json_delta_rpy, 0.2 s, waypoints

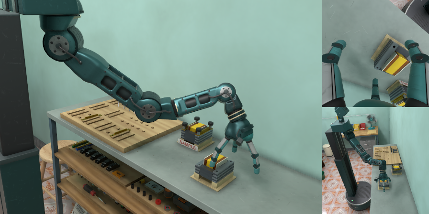R 504 -402 111, 0 0 -100, -13 99 0, 148, tips 0 -84 152, 73 42 153, -73 42 152. Base. Camera -315 -943 665, 61 71 -36, 77 -64 5

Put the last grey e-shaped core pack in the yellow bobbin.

{"arm": {"position": {"x": -3.4, "y": 5.7, "z": 0.4}, "rotation": {"roll": 0.0, "pitch": 0.0, "yaw": 2.3}, "grip": 0.94, "thumb": {"thumb_x": 0.0, "thumb_y": 9.0, "thumb_z": 0.0}, "index": {"index_x": -7.5, "index_y": -4.5, "index_z": 0.0}, "middle": {"middle_x": 7.5, "middle_y": -4.5, "middle_z": 0.0}}}
